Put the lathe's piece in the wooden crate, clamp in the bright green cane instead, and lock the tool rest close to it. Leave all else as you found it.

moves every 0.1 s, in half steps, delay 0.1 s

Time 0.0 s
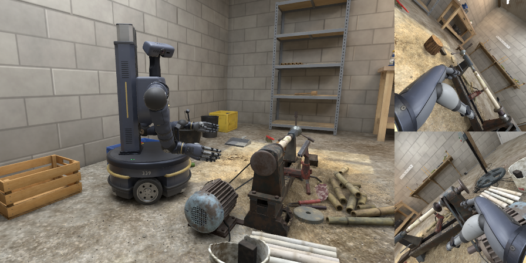C511 R517583551584523549551497414096t515488623i521606624m504606625r487607622l472604602e456515501 L524573668564508424424495435096t515512623i521394624m504394625r487393622l472396602e400586711

hold
R500494500 L500494500
R500480500e502480501 L500480500e500482500
R500466500e498466499 L500466500e500464500
R500460500e496460500 L500460500e500456500
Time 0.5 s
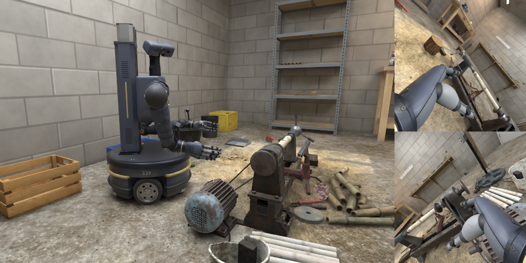C511 R517580552584522550551497414096t515488623i521606624m504606625r487607622l472604602e456513502 L524570668564507424424495435096t515512623i521394624m504394625r487393622l472396602e400585711

R500466500e496468500 L500468500e498462499
R500480500e498480499 L500480500e498476499
hold
hold
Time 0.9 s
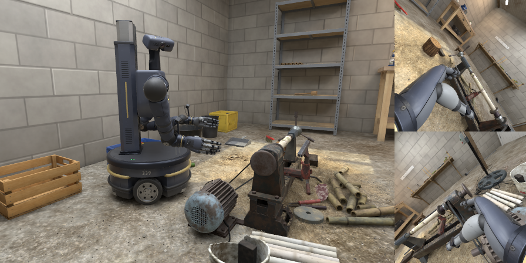C511 R517574551584523549551497414096t515488623i521606624m504606625r487607622l472604602e456506501 L524564668564508424424495435096t515512623i521394624m504394625r487393622l472396602e400577711

hold
hold
R501498503t500501500i500499500m500499500r500499500 L501498503t500499500i500501500m500501500r500501500l500501500
R503498513503496499500t500509501i500491501m500491500r500491500l500493504 L504500511504500506500t500497501i500502501
R505498525505490498500t500512501i500487501m500488500r500488500l500491505 L508504524509500513500t500490503i500505502m500504501r500501500
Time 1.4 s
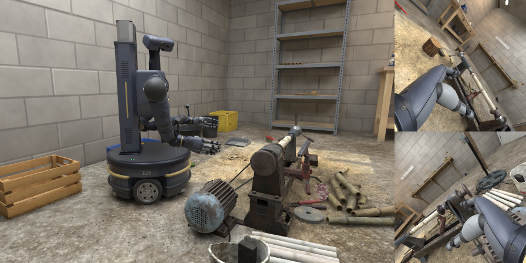C511 R517574552584523550551497414096t515488623i521605624m504606625r487606622l472604602e456506501 L524564669564508424424495435096t515512623i521395624m504394625r487393622l472396602e400577711

R512498544511482496500t500513501i500488501m500488500r500488500l501491504 L512510544516500521500t500501500i500499500m500501500l500501501
R518496563515476496500t500506500i500495500m500495500r500495500l501496502 L514516561521500530500t500503499i500499500
R521494575518472495500t500504500i500497500m500495500r500495500l500498501 L514528576523500534500i500497499
R519490583516468495500t500510500i500496500m500497500r500497500l500497501 L509538585522502536500m500499500l500499500e541458612
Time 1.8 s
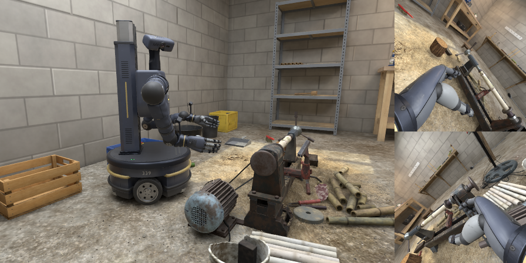C511 R519573561578517561561502421075t515502624i521591626m504593625r488593622l473594607e453511501 L527567677562526426425490434096t515509624i521396625m504396625r487394622l472397603e406576724

R515488586514464494500t500501500i500499500l500498501 L502542590521502535500e531442614
R513486587513464493500m500499500l500499501 L497542592517502533500e522432605
R510486588508464493500 L492542592514502531500e512424593
R509484589506464492500 L487540594510502529500
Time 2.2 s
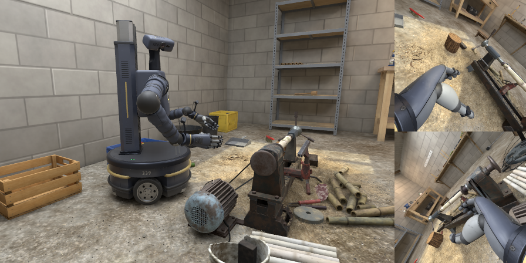C511 R522570580561505579579507439069t515506624i521589626m504590625r488590622l472592608e448521503 L527577697551551430428481433096t515511623i521395625m504395625r487394622l472398604e413564747

R506482588504462493500 L483536597507504526500
R503482589500462491500e510546516 L481532598505506525500
R501484588498464490500 L478528598502506523500
R500484585494464490500 L478526598499504520500
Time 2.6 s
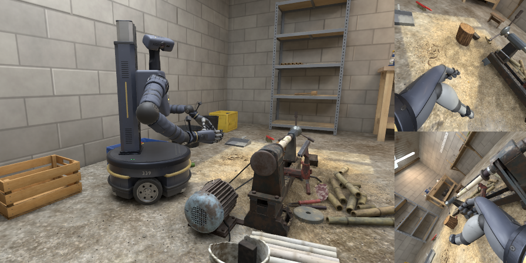C511 R523567600538500593593503462070t515504624i521589626m504590625r488590622l472592608e447532506 L523585718537564433431470434096t515511623i521395625m504395625r487394622l472398604e413544764

R499486582492464489500 L477522600497504514500
R498488581488466488500 L477520600495506511500e499424524
R499488578484468488500 L479516601490506506500e483476503
R500490576481470488500 L482510605487504498500e471520486
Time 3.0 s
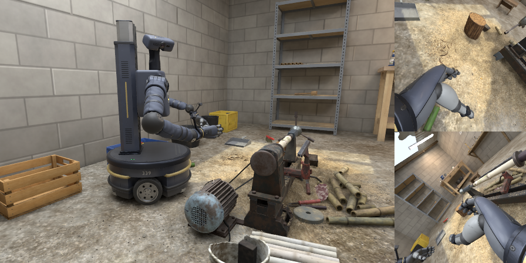C511 R522564618513503599599493487070t515504624i521589626m504590625r488590622l472592608e451543511 L518591739526566430432461438096t515511623i521395625m504395625r487394622l472398604e413524773

R502492572479472488500 L481508606487504491500e468548475
R505492572478474487500 L483506606487506482500e479566470
R510494565474476485500 L486506605487506473500
R514496556472480484500 L488508601488504465500
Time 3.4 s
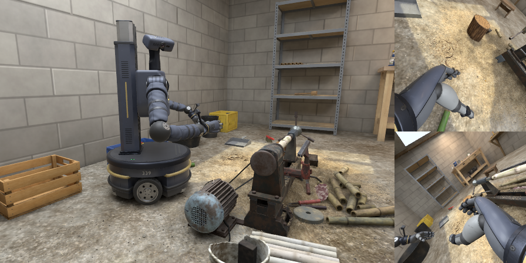C511 R522562635492517598598484510070t515504624i521589626m504590625r488590622l472592608e456556520 L514592762528558423428459444096t515511623i521395625m504395625r487394622l472398604e408532768

R521496553470484485500 L490518593493502461500
R524494550468488484500 L490526582496500462500
R531490546466492483500 L490524560499500470500
R535486542466496483500 L493518537501500480500
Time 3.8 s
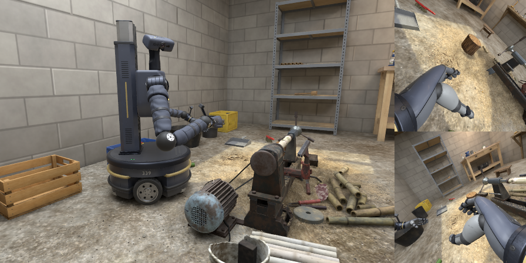C511 R526562646484540590594477527070t515504624i521589626m504590625r488590622l472592608e463568534 L513595782540543419418476447096t515511623i521395625m504395625r487394622l472398604e414551760

R540482536468502484500 L497512519500500491500
R543478530468504484500
R547470528468508484500
R547462523469512482500
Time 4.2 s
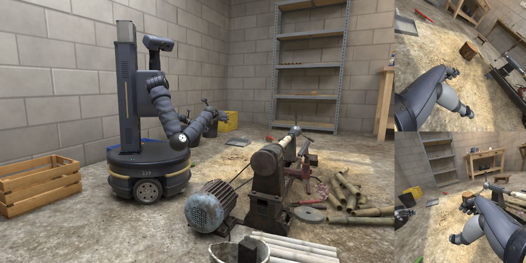C511 R535559654489562578590474534070t515504624i521589626m504590625r488590622l472592608e477570547 L512597787543538419416484448096t515511623i521395625m504395625r487394622l472398604e419555758

R547456519470516483500
R547450512472520484500
R545442509474522485500
R542436505476524486500
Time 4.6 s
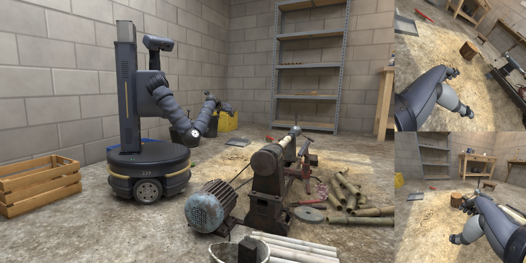C511 R546551657506578562591470529070t515504624i521589626m504590625r488590622l472592608e493567559 L512597787543539419416484448096t515511623i521395625m504395625r487394622l472398604e419555758

R534434503480526486500
R529436501484524488500
R521450499488518492500
R513468500492512494500
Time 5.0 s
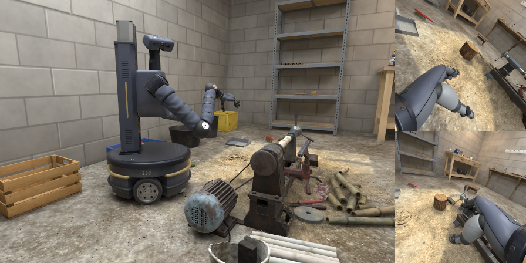C511 R554537657524585547592464518070t515504624i521589626m504590625r488590622l472592608e506558571 L512597787543539419416484448096t515511623i521395625m504395625r487394622l472398604e419555758

R505486498
R501496498
R500500500500502500500
hold
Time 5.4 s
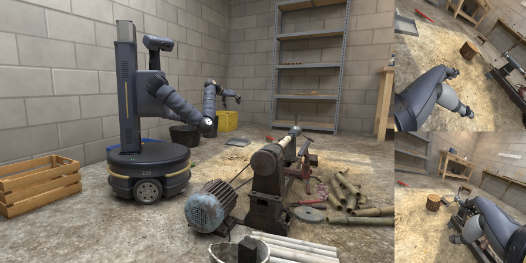C511 R556533657529586542592463514070t515504624i521589626m504590625r488590622l472592608e509555574 L512597787543539419416484448096t515511623i521395625m504395625r487394622l472398604e419555758

R500500500
hold
B505500502
B514500504
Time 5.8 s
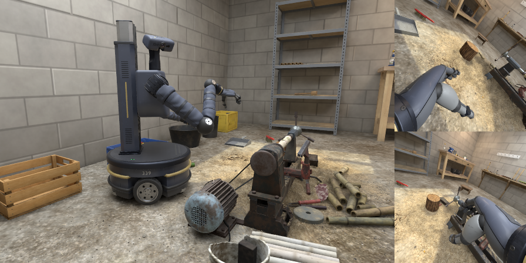C511 R556533657529586542592463513070t515504624i521589626m504590625r488590622l472592608e509555574 L512597787543539419416484448096t515511623i521395625m504395625r487394622l472398604e419555758

L500500500 B525500508
B535500511
B543501514
B551501516
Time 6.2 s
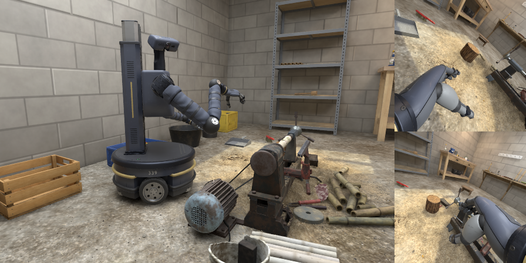C511 R565533660528586542591462515070t515504624i521589626m504590625r488590622l472592608e520555577 L518597790545539420417484446096t515511623i521395625m504395625r487394622l472398604e426555759

B558501517
B563501518
B568501521
R513518478 L504486488 B570501519
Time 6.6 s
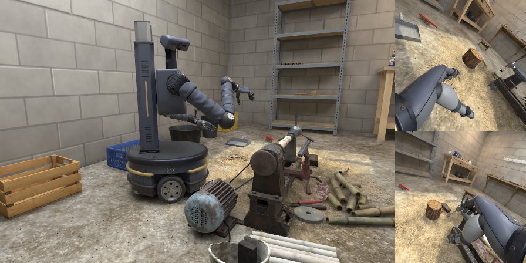C511 R586531674527586543590461521070t515504624i521589626m504590625r488590622l472592608e546556584 L533599800550537422420483442096t515511623i521395625m504395625r487394622l472398604e442554762

B568501521
R491494527496498498500 B566501522
L498514504498498499500 B564501520
B559501518
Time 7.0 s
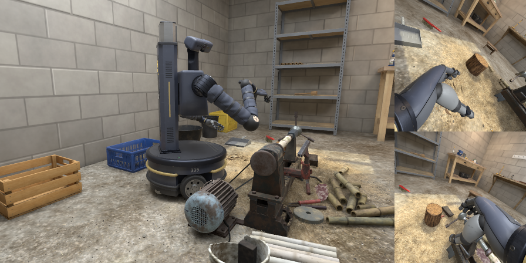C511 R615533686523586545589463526070t515504624i521589626m504590625r488590622l472592608e579555596 L553598809554539425424483437096t515511623i521395625m504395625r487394622l472398604e465555767

R499500502 L500504500 B553501517
B547501514
B539501511
B530501508
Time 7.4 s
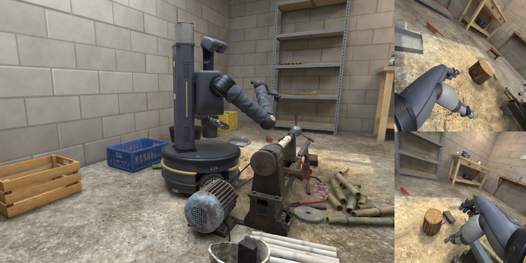C511 R636533698521586547588462530070t515504624i521589626m504590625r488590622l472592608e605555607 L568597818558539429428484433096t515511623i521395625m504395625r487394622l472398604e482555772

B520500505
B509500502
B502500497
B500500489
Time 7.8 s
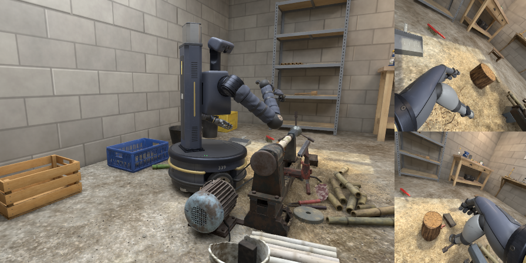C511 R644533703520586547587463532070t515504624i521589626m504590625r488590622l472592608e615555612 L574597822559539430429484431096t515511623i521395625m504395625r487394622l472398604e489555774

B501500478
R501500498 L503500499 B502500467
B503500457
L503498499 B504500448
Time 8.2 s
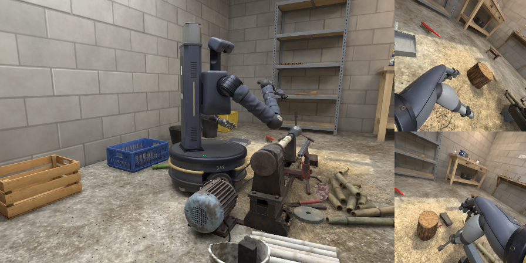C511 R647533695523586546589462527070t515504624i521589626m504590625r488590622l472592608e612555606 L584597818555539426425484435096t515511623i521395625m504395625r487394622l472398604e496555775

R499500497 B504500440
L501500498500502500500 B504500434
R501500498 L501500498 B505500428
B505500424
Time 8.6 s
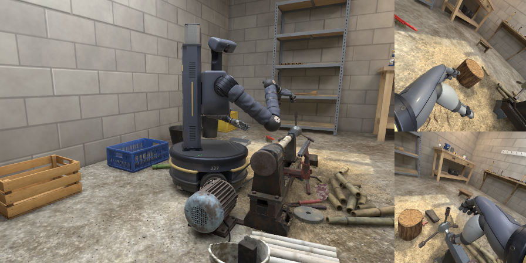C511 R653533672530586541592462511070t515504624i521589626m504590625r488590622l472592608e603555591 L613597804541539418415484450096t515511623i521395625m504395625r487394622l472398604e519555778

R501500498500502500500 B505500421
L501498498 B505500420
B506500420
L500500500 B506500421
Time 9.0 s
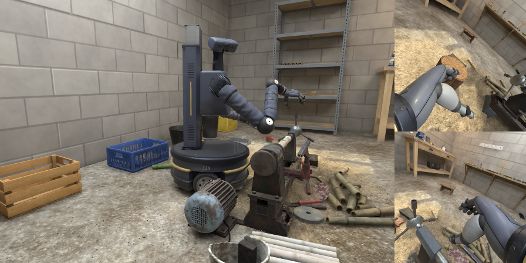C511 R655533640539586533592462488070t515504624i521589626m504590625r488590622l472592608e588555573 L647597778521539410405484471096t515511623i521395625m504395625r487394622l472398604e549555774

B505500424
B505500428
B504500434
B504500441
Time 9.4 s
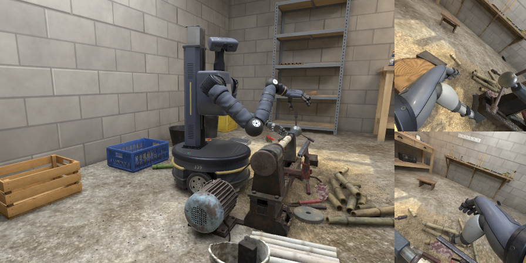C511 R650533610546586523587462468070t515504624i521589626m504590625r488590622l472592608e569555559 L673597746500539408401484494096t515511623i521395625m504395625r487394622l472398604e577555764

B504500450
L499500502 B503500458
R501500503 B501501466
B500501476
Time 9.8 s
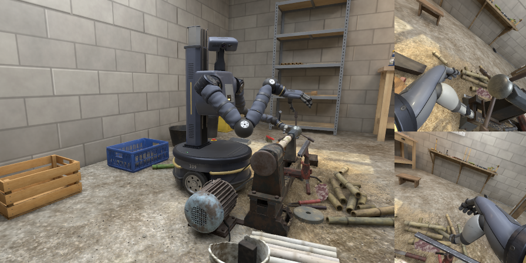C511 R643533590549586516581462455070t515504624i521589626m504590625r488590622l472592608e555555552 L686597721486539409402484509096t515511623i521395625m504395625r487394622l472398604e595555754

L499500502 B500501489
R502500501500498500500 L498500504500498500500
hold
R500500500
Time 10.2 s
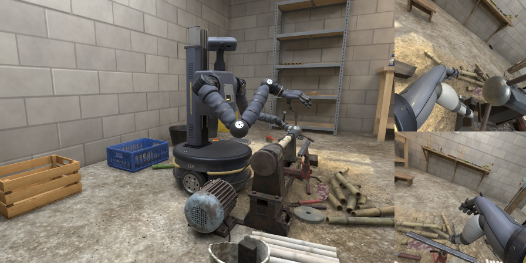C511 R640533585549586514579462452070t515504624i521589626m504590625r488590622l472592608e550555551 L689597713482539410402484513096t515511623i521395625m504395625r487394622l472398604e599555750

hold
hold
R497502501 L500502500 B500500500
R492510503 L499514497
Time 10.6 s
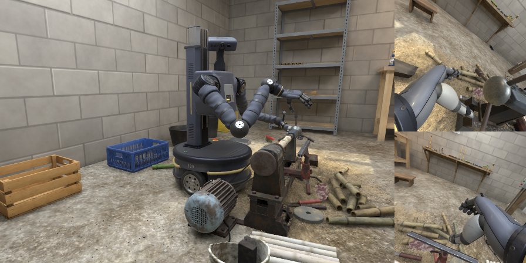C511 R640533585549586514579462452070t515504624i521589626m504590625r488590622l472592608e551555551 L689597714483539410402484512096t515511623i521395625m504395625r487394622l472398604e598555751

R484522505 L499530493
R470542512 L496546485
R458560517 L490552475
R450572520 L481538462
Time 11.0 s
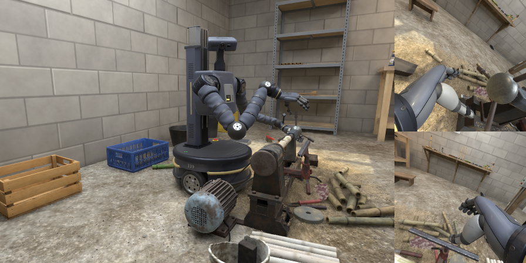C511 R637538586549586514579462452070t515504624i521589626m504590625r488590622l472592608e546559551 L689603712482539410402484512096t515511623i521395625m504395625r487394622l472398604e599558748

R445578522 L475522452
R443580521e415538505 L475508452
R445580522e415532505 L478500460500498500500
R452578521 L483498471
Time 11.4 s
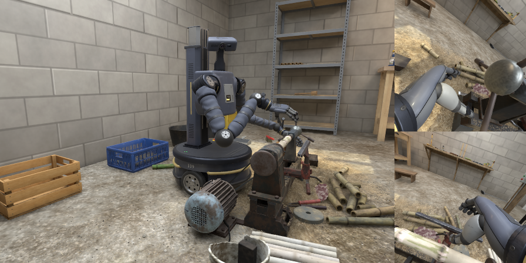C511 R625554591550586514579462452070t515504624i521589626m504590625r488590622l472592608e530569553 L684609703483539410402484512096t515511623i521395625m504395625r487394622l472398604e594562745

R462576522 L488498483
R483570516 L496500491
R503566513
R519558512e491508513
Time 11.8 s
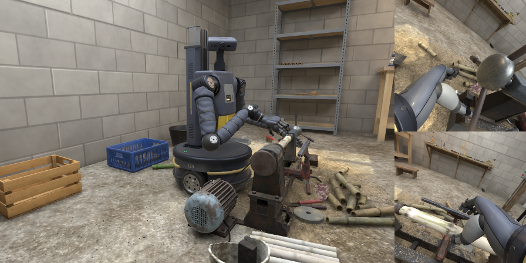C511 R617570595549586514579462452070t515504624i521589626m504590625r488590622l472592608e515574556 L681609699483539409402484511096t515511623i521395625m504395625r487394622l472398604e590563746

R524550510
R523540507
R520534505
R513522504
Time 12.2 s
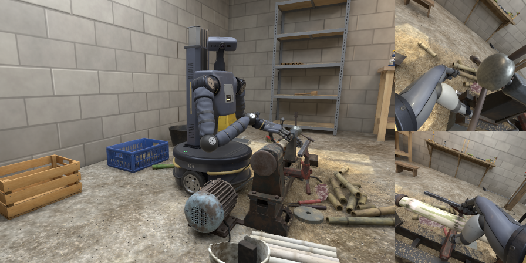C511 R622582597549586514579462452070t515504624i521589626m504590625r488590622l472592608e514576559 L681609699483539409402484511096t515511623i521395625m504395625r487394622l472398604e590563746

R507512504
R502506501
hold
hold
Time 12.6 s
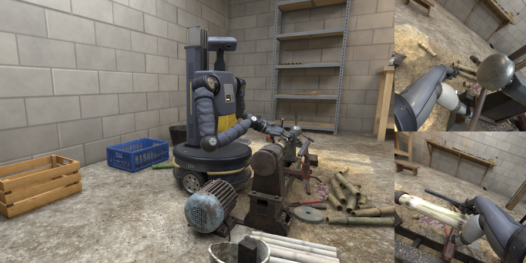C511 R624585598549586514579462452070t515504624i521589626m504590625r488590622l472592608e514577561 L681609699483539409402484511096t515511623i521395625m504395625r487394622l472398604e590563746

hold
Rt500505500i500496500m500495500r500495500l500492501 L488490505
L478478513
Rt500505500i500496500m500495500r500495500l500494500 L474468516e471478530
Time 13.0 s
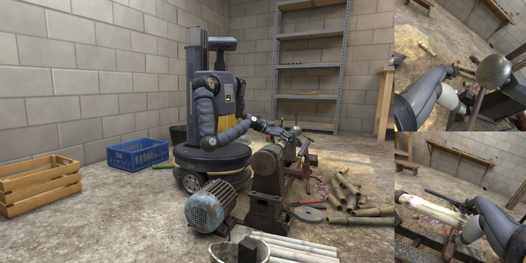C511 R624585598549586514579462452065t515506624i521587626m504587625r488587622l472586609e514577561 L680607699483539409402484511096t515511623i521395625m504395625r487394622l472398604e589563747

Rt500505500i500496500m500495500r500495500l500495500 L472460515
Ri500496500m500495500r500495500l500495500 L472444511t506508498
Rt500504500i500496500m500495500r500495500l500495500 L478430509t509513498
Rt500504500i500495500m500495500r500495500l500495500 L493414501t511515497
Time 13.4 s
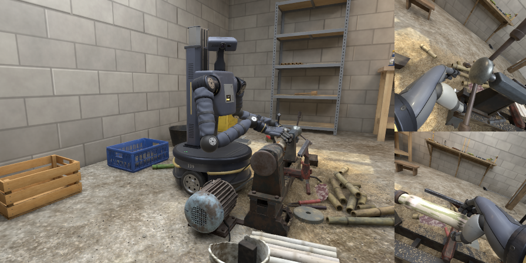C511 R624585598549586514579462452054t515512624i521582626m504581625r488581622l472579609e514577561 L675599703484539410402485511091t507501625i521395625m504395625r487394622l472398604e583558753

Rt500504500i500495500m500495500r500495500l500495500 L509400491t514516497
Rt500504500i500495500m500495500r500495500l500495500 L533396478t517511497e531450531
Rt500504500i500495500m500495500r500495500l500495500 L555404465t518506499e557450524
Rt500504500i500494500m500499500r500495500l500495500 L575424452t517500501e579458508
